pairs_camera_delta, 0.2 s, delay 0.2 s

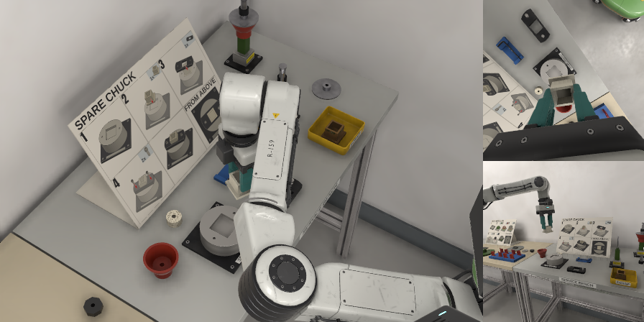R 0 31 1355, 0 64 77, 49 67 -55, 35. Base. Camera 1320, 0 -64 -77

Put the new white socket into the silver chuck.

position x=+0 y=-1 z=+0 rotation rx=-0.1 ry=+0.0 rz=+0.0 grip=-10 | base forward=-19 left=+10 turn_left=+2.1
